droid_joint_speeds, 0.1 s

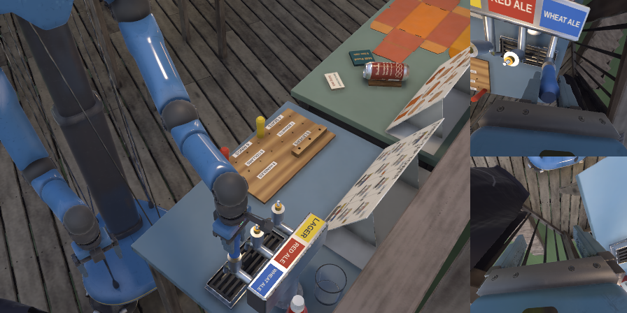R joints -7 9 104 0 -113 7, 478 -165 150, 0 0 -100, 0 100 0, 94. L joints -7 59 48 0 -107 -152, 721 139 317, 0 0 -100, 36 -93 0, 33. Torso joints 833. Base. Camera 1244 -154 1341, -56 33 -76, 54 84 -4

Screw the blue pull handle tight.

[0.00, 0.00, -0.01, 0.00, 0.00, 0.00, 0.00, 0.00, -0.01, 0.02, 0.01, 0.00, -0.03, 0.54, 0.000, 0.000, 0.000, 0.00]
